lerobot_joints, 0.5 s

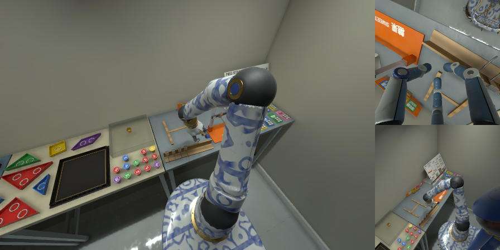R joints 45 25 46 127 -60 45 -39, 439 -124 104, 10 -35 -93, 14 93 -34, 29, tips 0 -23 146, 20 11 147, -20 11 147. Torso joints 536. Base. Head -22 48. Camera 13 122 739, 62 -25 -74, -38 -93 0
{"j1.pos": 45.4, "j2.pos": 25.1, "j3.pos": 45.7, "j4.pos": 127.0, "j5.pos": -60.4, "j6.pos": 44.9, "j7.pos": -38.6, "grip.pos": 21, "thumb_x.pos": 0.0, "thumb_y.pos": -22.8, "thumb_z.pos": 146.5, "index_x.pos": 19.5, "index_y.pos": 11.2, "index_z.pos": 146.9, "middle_x.pos": -19.7, "middle_y.pos": 11.4, "middle_z.pos": 146.6, "t1.pos": 536.0, "forward.pos": 0.0, "left.pos": 0.0, "turn_left.pos": 0.0, "pan.pos": -22.0, "tilt.pos": 48.1}

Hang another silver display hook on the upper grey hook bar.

{"j1.pos": 21.2, "j2.pos": 36.3, "j3.pos": 43.5, "j4.pos": 119.6, "j5.pos": -61.4, "j6.pos": 69.4, "j7.pos": -22.5, "grip.pos": 21, "thumb_x.pos": 0.0, "thumb_y.pos": -22.8, "thumb_z.pos": 146.5, "index_x.pos": 19.6, "index_y.pos": 11.2, "index_z.pos": 146.9, "middle_x.pos": -20.5, "middle_y.pos": 11.1, "middle_z.pos": 146.6, "t1.pos": 535.5, "forward.pos": 0.0, "left.pos": 0.0, "turn_left.pos": 0.0, "pan.pos": -22.0, "tilt.pos": 48.1}
